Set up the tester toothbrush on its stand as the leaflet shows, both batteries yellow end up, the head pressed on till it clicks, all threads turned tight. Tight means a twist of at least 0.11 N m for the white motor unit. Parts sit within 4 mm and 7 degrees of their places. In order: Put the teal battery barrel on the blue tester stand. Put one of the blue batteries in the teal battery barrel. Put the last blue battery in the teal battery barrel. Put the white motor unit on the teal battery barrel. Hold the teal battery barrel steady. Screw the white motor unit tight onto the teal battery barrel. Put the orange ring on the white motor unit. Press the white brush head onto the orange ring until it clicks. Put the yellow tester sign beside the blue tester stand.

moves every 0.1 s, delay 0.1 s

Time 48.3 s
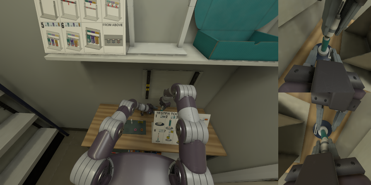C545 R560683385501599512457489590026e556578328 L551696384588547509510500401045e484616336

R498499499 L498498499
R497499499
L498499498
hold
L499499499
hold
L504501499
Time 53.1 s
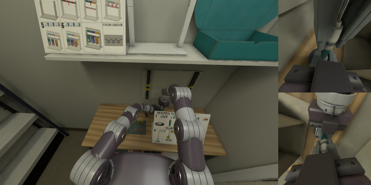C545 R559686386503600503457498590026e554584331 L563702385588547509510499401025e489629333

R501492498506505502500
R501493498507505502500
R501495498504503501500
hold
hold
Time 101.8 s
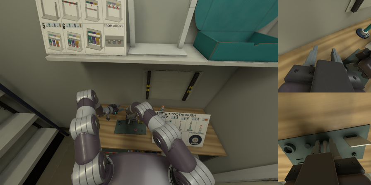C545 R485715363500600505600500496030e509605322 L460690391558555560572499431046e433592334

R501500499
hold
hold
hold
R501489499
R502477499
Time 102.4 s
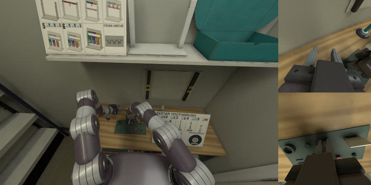C545 R485715363501600505600500496014e509605322 L460690391558555560572499431046e433592334

R506467501500499500500
R512463503500497500500
R522461507499497500500
R533461511499498500500
R539463513
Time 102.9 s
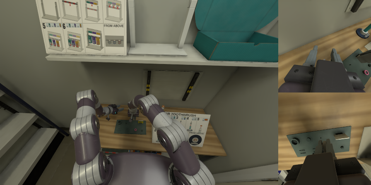C545 R492696366499600505600501499014e514590321 L460690391558555560572499431046e433592335

R541466514
R543468514
R544470515
R544471515
R545472515
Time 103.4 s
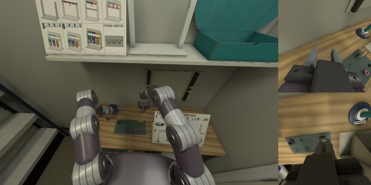C545 R514679374499600505600501500014e529576322 L460690391558555560572499431046e433592334

R547474515
R548475516
R549478515500501499500
R550482514
R551490513500501500500
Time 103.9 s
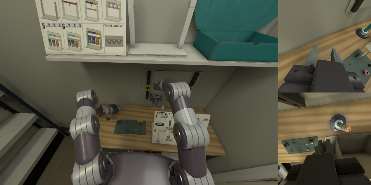C545 R540666383500600505600501499014e544570322 L460690391558555560572499431046e433592334

R549498511500501500500
R540506506
R528511501
R514509499
R504505499
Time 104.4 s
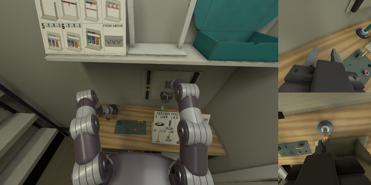C545 R560667387499600505600501498014e556573325 L460690391558555560572499431046e432592334

R500502499
R500500499
hold
hold
R500500499
R499502499501501499500
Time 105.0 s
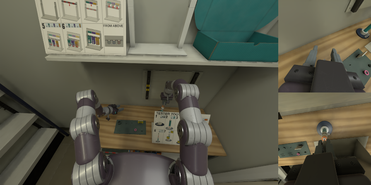C545 R561669387500600505600500498014e557574325 L460690391558555560572499431046e433592334

R498504499
R499504499501501500500
R500504499
R501504498
R501505498
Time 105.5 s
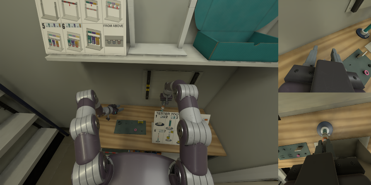C545 R560671387500600506600500497014e556575326 L460690391558555560572499431046e433592334

R500506498
R500499499
R501499499
hold
hold
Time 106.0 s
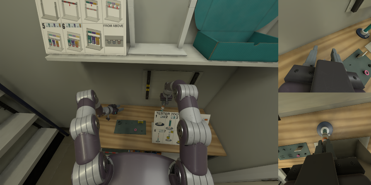C545 R560671387500600506600500497014e556575326 L460690391558555560572499431046e433592334

hold
hold
hold
hold
hold
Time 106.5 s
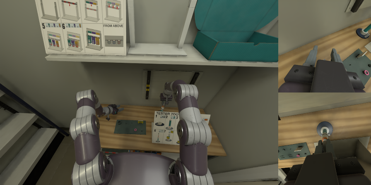C545 R560671387500600506600500497014e556575326 L460690391558555560572499431046e433592334

R500498498
R500497497
R500498498
R501500499
R501502499
R500503499
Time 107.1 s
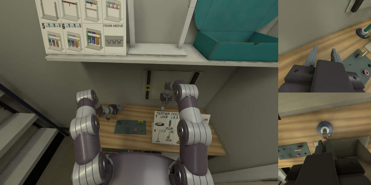C545 R560671387500600506600500497014e556575325 L460690391558555560572499431046e433592334

R500504499
R500505499
R501505498
R501505498
hold
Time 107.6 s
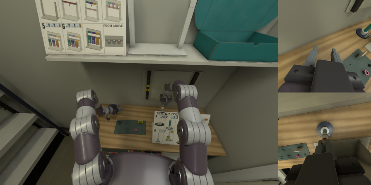C545 R560673387500600506600500497014e556576326 L460690391558555560572499431046e433592335

hold
hold
hold
R500501498499499500500
R500502498
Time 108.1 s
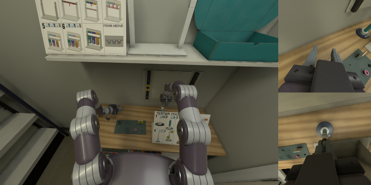C545 R560674387500600506600500497014e556577326 L460690391558555560572499431046e433592334

R500503499
R500504499
R500505499
R501506499
R501507498
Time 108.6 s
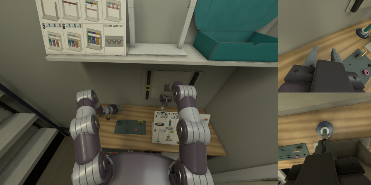C545 R560675387501600505600500498014e556578327 L460690391558555560572499431046e433592335

R501508498
R500509498
hold
hold
R501502498 L511499492499506501500
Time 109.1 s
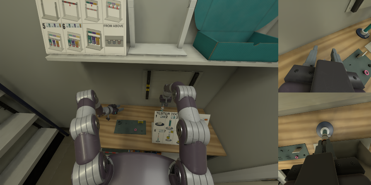C545 R560676387501600506600500498014e556579328 L460690391558555560572499431046e433592335

R501500498500500500518 L522500484498514503495
R501500499 L532502477498520505500
R500498498 L539503471497525506495
R500488495 L541504467497528506500
R500478490 L541505466496528505494
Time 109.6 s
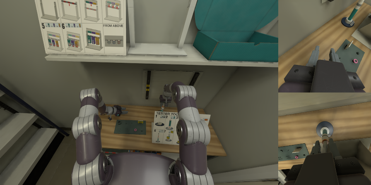C545 R560675386501600505600500498032e556578327 L475691380570562536545501411036e438590335

R500472480501496500500 L540506466496528505500
R501471471503493501500 L538507468497527506500
R508475472503494501500 L531506474497522505500
R520482478503497501508 L523505482498515503500
R534492489503500501500 L513505491499508501500
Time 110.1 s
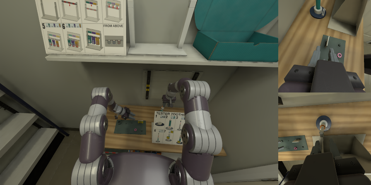C545 R562662375499599510600500505032e557563316 L494695364571570498500498400030e452590338

R546499498504501501513 L506504497
R551503502504501500500
R551502502505502499500 L500499499500500500500
R542498499504502499500
R530495496503501499500
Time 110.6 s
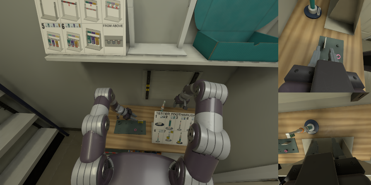C545 R587662374498598518600501503046e569562312 L496696362571571495496497400030e455591338

R517496496
R506497497
R501498498
hold
hold
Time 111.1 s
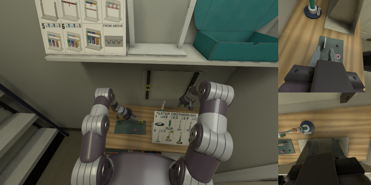C545 R594660373499598520600500503046e573562311 L496696362571570495496497400030e455591339

hold
hold
L499500499
R498499499 L498500499
hold
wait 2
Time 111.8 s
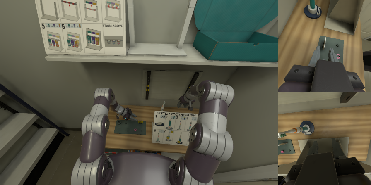C545 R594660373499598520600500503046e573562311 L496697362571570495496497400030e454592339

L505504498
L510511496501500500500
L515517496
L518521497
L515519498
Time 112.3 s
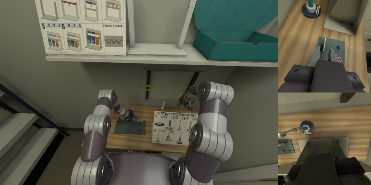C545 R594660373499598520600500503046e573562311 L501703362571570495496497400030e458596340

L511514498
L507508499
L503504499
L501501499
hold
